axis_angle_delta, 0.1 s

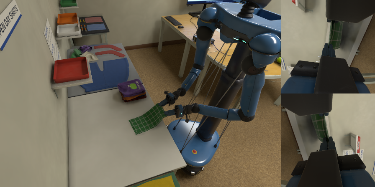R 443 -52 91, 95 27 -13, 13 4 99, 8. L 437 41 91, 97 -18 -13, -13 3 -99, 2. Base. Camera 898 718 1023, -26 -69 -68, -95 33 3

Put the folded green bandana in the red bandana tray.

right position: 0.6 0.0 1.1; rotation: -0.14 0.99 -0.01 1.3; gripper: 0.0
left position: 0.6 0.1 1.1; rotation: 0.14 0.99 0.01 1.6; gripper: 0.0
base: 0.0 0.0 0.0
